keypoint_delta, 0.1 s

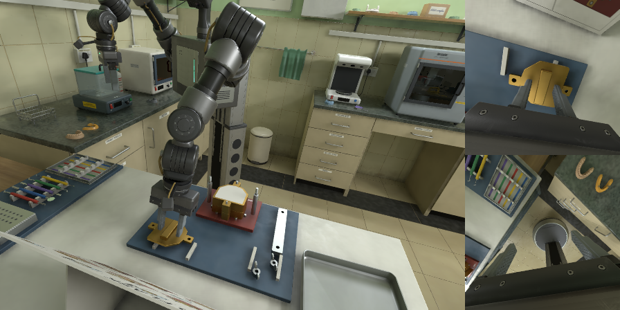R -444 240 940, 0 100 0, -57 0 82, 110. L -121 486 466, -13 99 -11, -96 -9 27, 42. Base. Camera 526, 4 48 88, 100 -9 0

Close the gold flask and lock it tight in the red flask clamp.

R500500500 L500500500536503490463496511 B500500500
